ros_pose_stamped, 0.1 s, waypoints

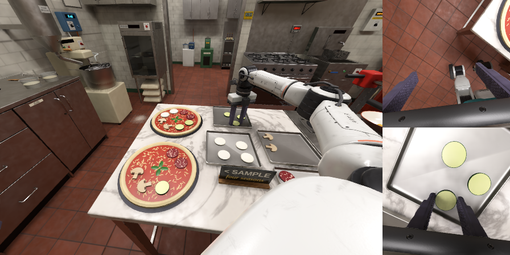R 469 -613 16, 0 0 -100, -38 -93 0, 48. L 369 213 211, 0 0 -100, 0 -100 0, 128. Base. Head -37 38. Camera 139 -53 446, 63 -48 -61, -61 -80 0
right_pose: {position: {x: 0.4690, y: -0.6126, z: 0.0164}, orientation: {x: 0.982, y: -0.191, z: -0.001, w: 0.001}}
right_gripper: {position: 0.0480}
left_pose: {position: {x: 0.3686, y: 0.2130, z: 0.2107}, orientation: {x: 1.000, y: 0.000, z: -0.001, w: 0.000}}
left_gripper: {position: 0.1280}
base: {forward: 0.0000, left: 0.0000, turn_left: 0.000}
head: {pan: -0.651, tilt: 0.660}

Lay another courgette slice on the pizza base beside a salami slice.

right_pose: {position: {x: 0.4692, y: -0.6127, z: 0.0175}, orientation: {x: 0.982, y: -0.191, z: -0.002, w: 0.002}}
right_gripper: {position: 0.0420}
left_pose: {position: {x: 0.3686, y: 0.2130, z: 0.2111}, orientation: {x: 1.000, y: 0.000, z: -0.001, w: 0.000}}
base: {forward: -0.0001, left: 0.0000, turn_left: 0.000}
head: {pan: -0.643, tilt: 0.660}
